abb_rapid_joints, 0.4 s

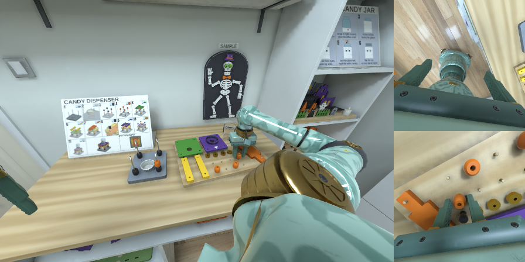R joints 124 127 -108 112 118 -119 -97, 213 -600 41, 0 0 -100, 82 57 0, 33. L joints 140 15 -100 98 161 -105 111, 412 18 285, 0 0 -100, 0 -100 0, 110. Torso joints 261. Base. Head -60 32. Camera 144 -78 478, 43 -73 -53, -86 -51 0
T_ROB_R: MoveAbsJ [124.2,126.9,-108.0,112.3,117.9,-118.6,-97.4], vmax, fine, tool0;
T_ROB_R: g_MoveTo 33.0;
T_ROB_L: MoveAbsJ [140.5,15.2,-100.1,97.8,161.0,-105.1,111.3], vmax, fine, tool0;
T_ROB_L: g_MoveTo 110.0;
Set_torso [260.9];
Set_base [0.0,0.0,0.0];
Set_head [-59.5,31.8];

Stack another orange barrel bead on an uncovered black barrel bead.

T_ROB_R: MoveAbsJ [124.2,127.0,-108.2,112.3,117.6,-118.4,-97.6], vmax, fine, tool0;
T_ROB_R: g_MoveTo 17.0;
